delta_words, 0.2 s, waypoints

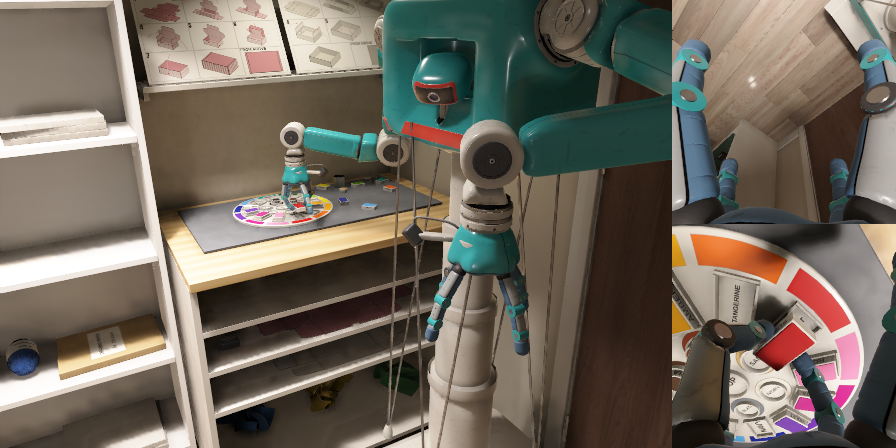R -133 495 1492, 0 100 1, -89 1 -46, 25, tips 0 -20 123, 90 0 113, 0 19 123, -90 0 114. L 170 352 581, 0 100 0, -44 0 90, 126, tips 0 73 123, 73 0 123, 0 -73 123, -73 0 123. Base. Camera 550, -1 35 94, 100 4 0

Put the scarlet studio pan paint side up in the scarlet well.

R left 5 down 7 near 4 ccw 2 close 15t500502499i500500500m500497499r500500500 L right 0 B500500500
